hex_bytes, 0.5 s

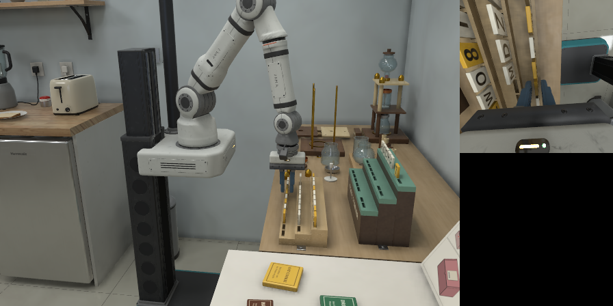R 174 530 1240, 1 100 0, -98 1 18, 18. Base. Camera 577, -1 31 95, 100 3 0

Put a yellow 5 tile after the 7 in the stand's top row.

7FE7FF811800800800FFE800800800
